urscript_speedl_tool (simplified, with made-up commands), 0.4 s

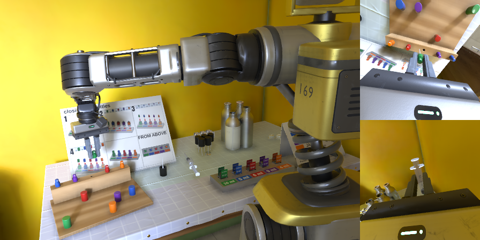R 535 248 1137, -11 2 99, 99 0 11, 15. L -313 394 858, 0 100 0, -84 0 -54, 15. Base. Camera 1293, -1 31 95, 100 4 0

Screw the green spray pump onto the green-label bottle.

right: speedl(in_tool([0.000, 0.000, 0.000, 0.00, 0.00, 0.00]), a=5)
right: rq_move(255)
left: speedl(in_tool([0.100, -0.173, -0.095, 0.01, 0.00, -0.50]), a=5)
left: rq_move(235)
set_base([0.000, 0.000, 0.000])
